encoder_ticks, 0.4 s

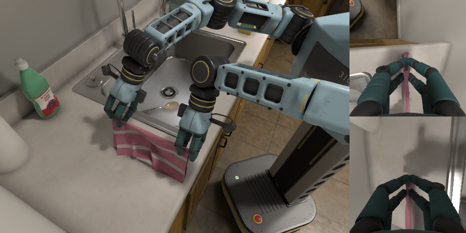R joints 106 19 -104 57 -83 65 -3, 695 -116 272, 46 12 -88, -64 -64 -42, 0, tips 19 -2 130, 19 9 130, -19 8 133, -19 -8 133. L joints 124 5 -118 80 -75 83 112, 536 46 264, 30 30 -91, 64 64 42, 0, tips 18 5 132, 19 -6 133, -19 -12 132, -19 4 132. Torso joints 639. Camera 652 325 775, -18 -61 -77, -96 29 0
3255,2263,860,2695,1098,2782,2011,0,19,-2,130,19,9,130,-19,8,133,-19,-8,133,3454,2100,700,2964,1189,2992,3320,0,18,5,132,19,-6,133,-19,-12,132,-19,4,132,639

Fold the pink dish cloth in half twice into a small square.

3232,2135,905,2483,1120,2734,1943,0,19,5,127,19,-4,124,-19,-13,123,-19,13,123,3453,2137,693,2867,1183,3015,3192,0,18,-9,126,19,15,122,-19,7,124,-19,-15,122,639
